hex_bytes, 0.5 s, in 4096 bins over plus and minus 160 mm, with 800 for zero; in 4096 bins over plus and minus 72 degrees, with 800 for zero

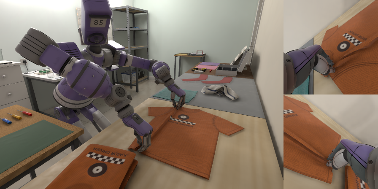R -4 400 519, 0 100 0, 87 0 -50, 0, tips 16 37 125, 22 50 126, 2 48 124, -12 47 122. L 202 400 873, 0 100 0, -87 0 50, 1, tips 15 -35 125, 21 -51 126, 1 -51 125, -13 -47 122. Base. Camera 418, -1 34 94, 100 2 0

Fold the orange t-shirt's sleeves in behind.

7FB7E4501800800800FFF8008008008008008008008008008008008007FE82350C800800800FFF8008008008018177E9800800800800800800800800800
